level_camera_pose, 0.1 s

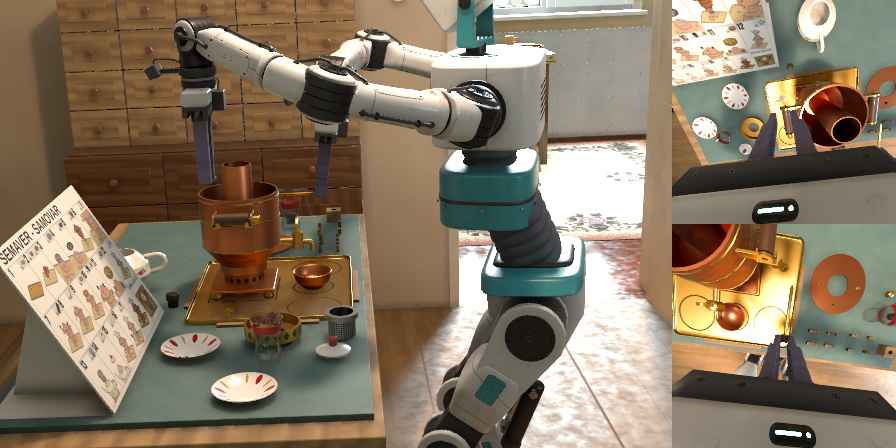R -54 494 1964, -13 99 1, 1 -1 100, 12. L -258 390 1701, 0 100 0, 3 0 100, 26. Base. Camera 675, -1 28 96, 100 4 0
R486624741487599501501499600012 L435598675500600500503500600026 B500500500

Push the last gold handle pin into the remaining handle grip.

R483620732486599500500500600006
